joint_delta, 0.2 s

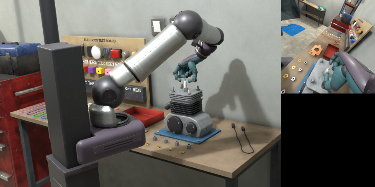R joints 24 55 58 73 -6 81 -77, 510 155 1031, -25 -8 -96, -29 96 0, 21, tips 17 22 106, 17 73 108, 6 44 74, -10 40 66, -22 39 59. Torso joints 696. Base. Camera -523 -1169 1451, 50 82 -26, 84 -54 -7

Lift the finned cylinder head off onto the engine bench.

R497522487514487467486501t500500500i500500500m500500500r500500500l500500500 B500500500
